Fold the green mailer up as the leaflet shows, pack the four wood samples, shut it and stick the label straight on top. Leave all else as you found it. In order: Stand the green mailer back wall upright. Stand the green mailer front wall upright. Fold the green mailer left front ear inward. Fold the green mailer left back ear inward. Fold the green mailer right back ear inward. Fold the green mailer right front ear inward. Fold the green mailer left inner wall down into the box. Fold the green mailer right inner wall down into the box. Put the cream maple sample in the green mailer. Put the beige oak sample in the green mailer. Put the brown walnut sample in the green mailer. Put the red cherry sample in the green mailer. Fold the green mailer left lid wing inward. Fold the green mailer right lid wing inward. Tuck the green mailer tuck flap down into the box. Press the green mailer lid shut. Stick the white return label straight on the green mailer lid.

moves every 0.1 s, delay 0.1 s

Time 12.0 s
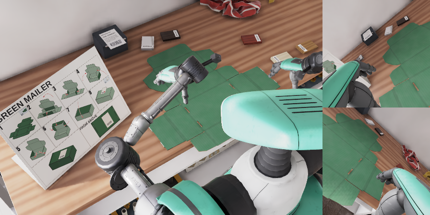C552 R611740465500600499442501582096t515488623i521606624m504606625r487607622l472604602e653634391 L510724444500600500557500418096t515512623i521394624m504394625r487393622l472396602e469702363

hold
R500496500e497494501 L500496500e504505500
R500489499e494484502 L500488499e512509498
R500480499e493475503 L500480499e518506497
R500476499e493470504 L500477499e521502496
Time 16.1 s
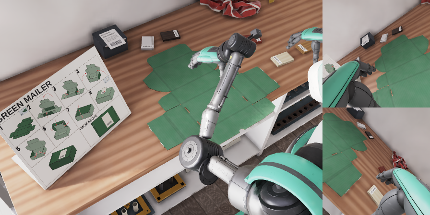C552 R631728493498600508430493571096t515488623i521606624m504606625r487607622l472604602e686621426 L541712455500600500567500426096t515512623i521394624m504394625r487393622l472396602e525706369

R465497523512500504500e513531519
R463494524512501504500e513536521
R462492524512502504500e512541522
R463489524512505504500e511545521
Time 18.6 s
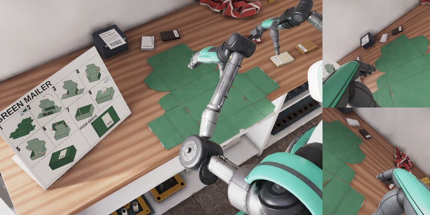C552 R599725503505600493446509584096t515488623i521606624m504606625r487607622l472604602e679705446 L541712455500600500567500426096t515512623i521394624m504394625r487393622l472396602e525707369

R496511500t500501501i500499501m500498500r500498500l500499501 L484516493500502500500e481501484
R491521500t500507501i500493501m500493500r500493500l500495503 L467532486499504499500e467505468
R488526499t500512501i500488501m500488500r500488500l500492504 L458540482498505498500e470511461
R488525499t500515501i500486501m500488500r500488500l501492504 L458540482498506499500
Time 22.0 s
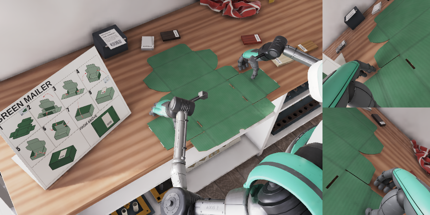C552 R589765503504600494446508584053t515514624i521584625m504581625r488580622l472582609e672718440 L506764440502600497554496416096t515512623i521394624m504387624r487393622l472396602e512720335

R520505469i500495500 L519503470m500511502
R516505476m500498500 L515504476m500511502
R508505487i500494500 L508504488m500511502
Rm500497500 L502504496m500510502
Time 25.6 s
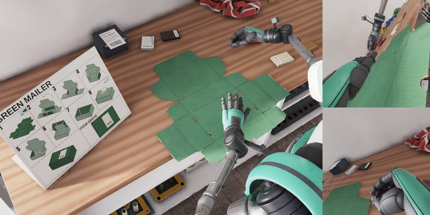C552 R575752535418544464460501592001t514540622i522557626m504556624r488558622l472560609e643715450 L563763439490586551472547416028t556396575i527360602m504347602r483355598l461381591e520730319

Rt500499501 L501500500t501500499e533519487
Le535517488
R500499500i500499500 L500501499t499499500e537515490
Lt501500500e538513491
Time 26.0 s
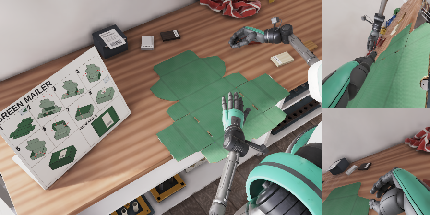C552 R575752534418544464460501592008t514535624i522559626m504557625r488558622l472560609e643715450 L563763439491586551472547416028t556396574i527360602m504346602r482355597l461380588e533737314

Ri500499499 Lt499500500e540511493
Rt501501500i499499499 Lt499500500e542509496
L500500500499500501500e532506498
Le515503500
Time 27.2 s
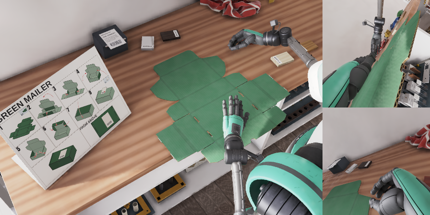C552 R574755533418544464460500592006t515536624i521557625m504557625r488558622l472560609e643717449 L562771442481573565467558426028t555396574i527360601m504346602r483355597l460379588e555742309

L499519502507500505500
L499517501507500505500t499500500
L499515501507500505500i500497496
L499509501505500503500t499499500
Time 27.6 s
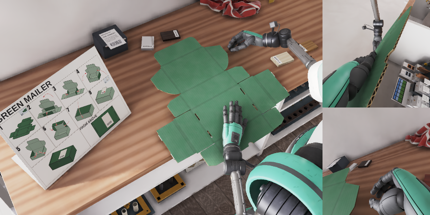C552 R574756532418544464460500592006t515536624i521557625m504557625r488558622l472560609e643717449 L561779444475561575461564434028t554396574i527360601m504346602r483355597l460379588e558743310

hold
Li501498497
R499500500 L499502500t503502502
R497500499 Lt502502502i502497496
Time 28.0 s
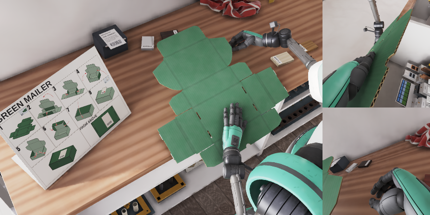C552 R574756532418544464460500592006t515536624i521557625m504557625r488558622l472560609e643717449 L561780444474557578460567438027t553394573i526359600m504346602r483355597l460379588e559743311

R484500492499499502500
R470500485498498504500 Lt503502502i502497495
R463499482498498505500 Lt505503502i502497495
R462499482498498505500 Li501497495
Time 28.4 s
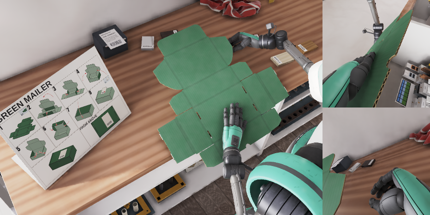C552 R567756529417541462459501591006t515536624i521557625m504557625r488558622l472560609e640719447 L561780444474557578460567438028t553395574i527358599m504346602r483355597l460379588e559743311

R463499482498498505500 Li501497495
R465499482498498505500 L499502500498500500500t505503501i501497494
R472500486498499504500 L500500499494500498500i501497494
R481500491499499503500 L501499497489499495500i501496492
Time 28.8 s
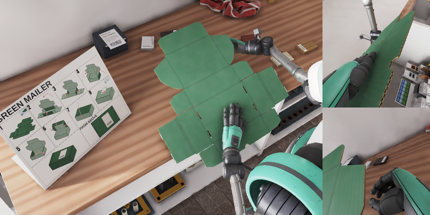C552 R551755521416534459456500590006t515536624i521557625m504557625r488558622l472560609e634722444 L561780444474558578460567437029t554395574i527356597m504346602r483355597l460379588e558743311

R491500496 L502500495485499491500i500496493
L503503494482500488500t503502502i500498497
L504504494480500487500i499500500m500500499
L504505493479500487500i499502502m500502502
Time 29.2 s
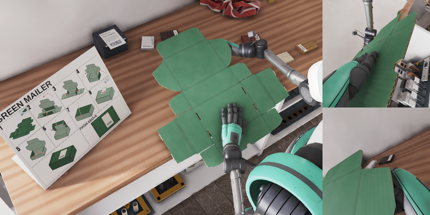C552 R546755518415531458455500589006t515536624i521557625m504557625r488558622l472560609e631722443 L562781442483574565468558425032t557397574i528354594m504345600r483355597l460379588e555743310

L504506492479500488500i499502503r500501501l500501500
L505507491478500488500l500499499
L505508491476500488500i500503503r500503504l500499498
L505510490477500488500t501501500i500503503l500499498
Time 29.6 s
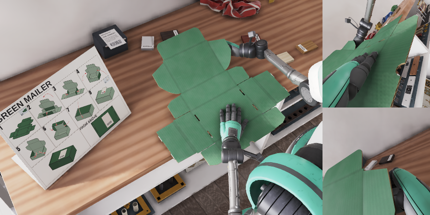C552 R547755518415531458455500589006t515536624i521557625m504557625r488558622l472560609e631722443 L565781438499590544477542412034t558397575i527353593m503343597r482353594l460378587e550742312

Rt500500501 L504511492483500492500m502505506r501504505l500499498
Lt500500501i500505505m502508510r501505506
Lt498499500m502510512
Rt500501500 L501514496492501500500t498498499i501506506m502511513
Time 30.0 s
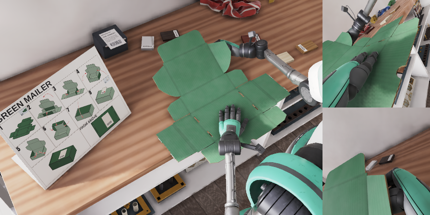C552 R546755518415531458455500589007t515536625i521557625m504557625r488558622l472560609e631722443 L567780436510595530482531407036t558398575i527353591m504341594r482350591l460375583e549742315

R500499500500499499500 Li501506507m502511513r501507509l500501500
R500493493501490497500 Lt499499499i500507508m502512514r501508509l500501500
R501487485502480496500 Lm502513515r501508510l500501500
R504485479502478496500 Li500508509m502514516r501509511l500500498
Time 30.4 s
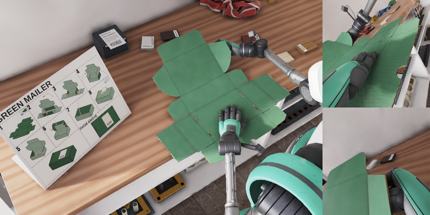C552 R547754517418532453450500587006t514537625i521557625m504557625r488558622l472560609e631720444 L567780436510595530482532407034t556396574i527354592m504342595r482351592l460376583e549742315

R506487475501480498500t501500499 Li500508509m502513514l500500498
R506490471499483500500 Li500508509m502513515r501510512l500499496
R507492470497486502500t502498500 Li500508509m502514515
R510495469497489502500 Li500508510m502515516l499498495
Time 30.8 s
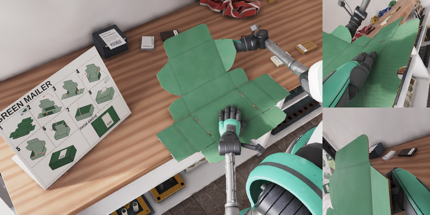C552 R550748506436535432427500568004t514538624i521557625m504557625r488558622l472560609e631716448 L567779436510595531482532407032t556396574i527355593m504343597r482352593l460375583e549742315

R513497469499491502500 Lr501511512l500501502
R515500469501493500500 Li500509510m503516517l500502505
R516503470502495498500t500498500e528519481 Li500510511m503517517r501511512
R515506470506498495500 Li500510511m503517517r501511512
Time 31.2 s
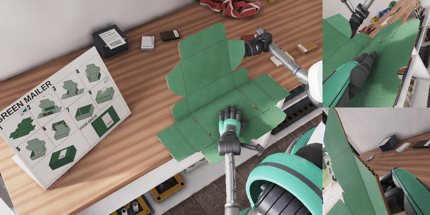C552 R555747492446533422418500557005t516537624i521557625m504557625r488558622l472560609e638724442 L567779436510594531482533407032t556396574i527355595m504343598r482352594l460375582e548742315

R515508471511501492500t500497501 Lm502519518r501512512
R513509472516502489500 Ll500500499
R512510474520503486500t499497501 Li499510510r501512512
R511509476521502485500 Lm502519517r502514512l500501500
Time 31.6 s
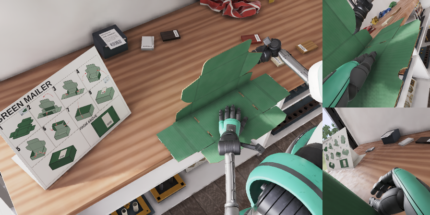C552 R562750480451550429418501557005t516537624i521557625m504557625r488558622l472560609e653731432 L567779436510594532482533407031t556396574i527356597m504345600r482354596l460377585e548742315

R510508478521500486500
R510507480520499486500t498496501 Lm503519517l500500501
R510507483517500488500t498494501 Lm503519517r502514512
R507510490510500493500t498493502 Li499508508
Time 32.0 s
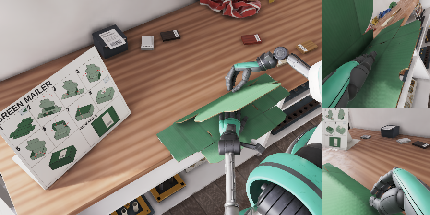C552 R567755471464579450419500558003t516540623i521557625m504557625r488558622l472560609e667730427 L567778436511594532482533407029t556396574i527357598m504346601r482356597l460377585e548742315

R503514496t498488503 Lr501513512
R501514499t497486504 Ll500500499
Rt495483505 Li499507507m502519517
Rt494480506 Ll500500499
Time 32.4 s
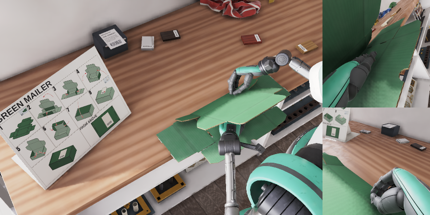C552 R569757469468585458419499559000t518546621i521558625m504557625r488558622l472560609e670730425 L567778436510594532482533407029t556396574i527358598m504346601r483356597l460377585e548742315

Rt494477506
Rt494475506 Li499507506l500500501
R501511498t493473506
R501512497t493471505 Lr501513513
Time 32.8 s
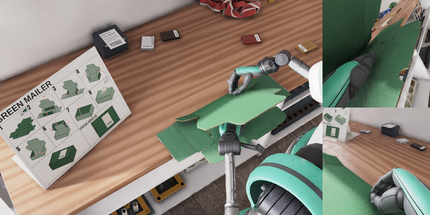C552 R569757469468585458419499559000t518546622i521558626m504557625r488558622l472560609e670730425 L567778436510594532482533407029t556396574i527357598m504346601r483356597l460377584e548742315

R501513497t492469505 Li499506506m502520518
Rt491467504 Ll500499499
R501513496t491466504 Lr501512512
Rt490464504 Ll500499498
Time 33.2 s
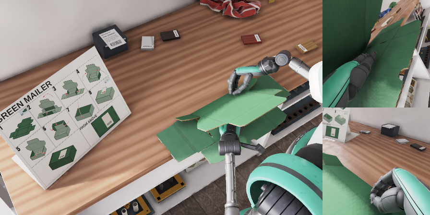C552 R569757469468585458419498559000t518545622i521558625m504557625r488558622l472560609e670730425 L567778436510594532482533407029t556396574i527358597m504346601r483355597l460377585e548742315

Rt490463504 Li498506507m502521518
Rt489463504
R502513497t489462504 L500519495l500499499
R501513499t489462504 L499519497 B498501500
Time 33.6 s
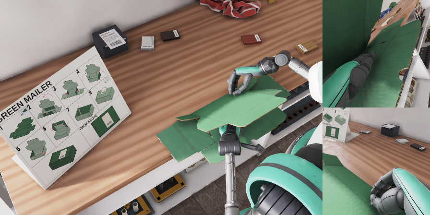C552 R569758469467585458419498559000t517543622i521558625m504557625r488558622l472560609e670730425 L567778436510594532482533408029t556396574i527357598m504346601r483355598l460378586e548742315

R499513501t489462504 L497519500i498506506 B495501500
R498513503t488462503 L495519502m502521518r500512512l500499498e501500515 B491501500
R497513505t488462503 L494519504 B489502500
R497513506 L494519505i498505505 B488502500
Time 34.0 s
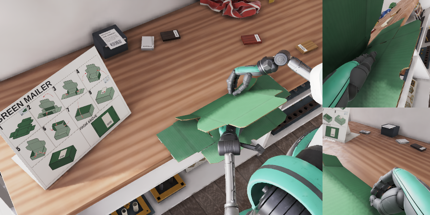C552 R568757470468585458419498559001t517541622i521557625m504557625r488558622l472560609e669730425 L567778436510594532482534408029t556396574i527358598m505346602r483355598l460377585e549742315

R496513505 L493519504r500511511l500499499 B488502500
R497513504 L494519503 B490501500
R500513502 L496519501i498504505r500510510 B494501500
Lm501521518l499499498
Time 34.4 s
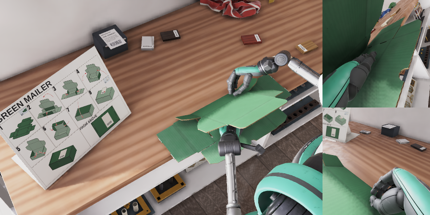C552 R569757469468585458419498559002t516541623i521557625m504557625r488558622l472560609e668730423 L567778436510594532481533408029t556396574i527358598m505346602r483355598l460377586e551741314

Li497504504r499510510
Li497504504
Lm500521518l500499499
Rt488464502
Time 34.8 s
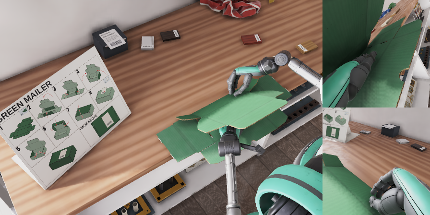C552 R568757469468585458419498559003t516539623i521557625m504557625r488558622l472560609e668729423 L567778436510594532481534408029t556396574i527357598m506347602r484355598l460378587e551741314

Lr498510510l500498498
Li497504503m499521518l500498498
Lr498510509
Li497503503
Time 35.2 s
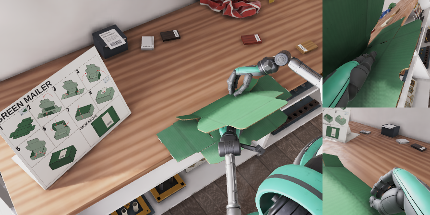C552 R568757469468585458419498559003t516539623i521557625m504557625r488558622l472560609e668729423 L567778436510594532481534408029t556396574i527357598m505346602r483355598l460376585e551741314

Li497505505r497510509
R499499504497500501500t488465502 L500501502500500500500r497511509l500501500
R495491513488500507500 Li498504504
R492485522479499513500 Li500499500m497518514r498509507l500501501
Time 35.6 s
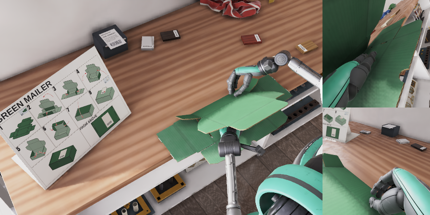C552 R568757469467584457419498559011t514531625i521557625m504557625r488558622l472560609e668729424 L568778436510593536480537409026t556396574i525360600m507351606r482360602l460376584e550741313

R489486525475499516500t495487499 Li502495496m496512509r500504503
R487488527476500518500t500500499 Li503496496m495512509r500502502
R486490529477498517500t503510500 Lm495511508r501500501
R486490532479497515500t506492498i501517501m500518501r500518500l500520501 Lm494510507r501499500
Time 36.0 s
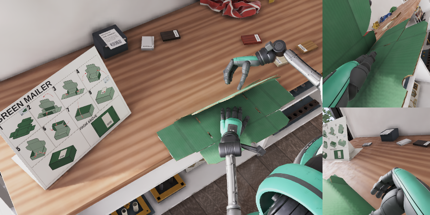C552 R564750478452558433419500558034t505508626i521557625m504557625r488558622l472560609e656729429 L568777436510593537480538410025t556396574i526357598m507355610r481364605l460377585e550741313

R488491535485498510500t507487498i500530500m500531500r500525500l500529500 Lm494509506r501499499
R496494536493500505500t507490499i500527500m500527500r500528499l500524499 Lm494508506
R517499537501502499500t504498500i500517499m500516500r500517499l501513498 Lm493508507r501498499
R537502538506503495500t502503500m500505500l501505498 Lm493506506r501497498
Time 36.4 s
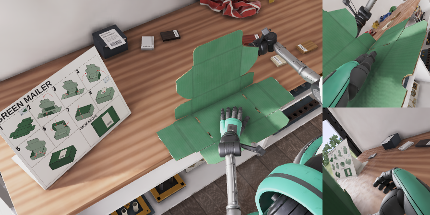C552 R559745492448533422417500555067t513501624i521583626m504584625r487582622l472586610e638717442 L568777436510593536480537409026t556396574i527357597m507354608r482362604l460377585e550741313

R548498536510503493500l501503499 Lm493506506r501497497
R550492532512502491500 Lm494506505r501497497
R551487527513501490500l500501500 Lm495505505r500496496
R551483519514499490500 Lm496505505
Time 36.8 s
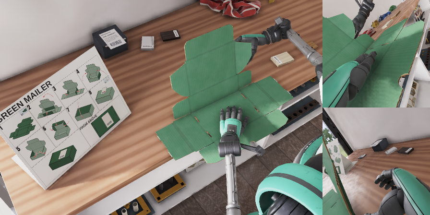C552 R577744507448547429419500559070t515504624i521589625m504589626r487590621l473591608e643707449 L568778436510593535480536409027t556396574i527357597m503351606r483358600l460377585e550741313

R548484503516495489500 Lm498504504
R544486486518491489500 Lm499506505
R538489467520487489500e556514478 Lm500505505
R530492455521483490500 L499502499m500504504
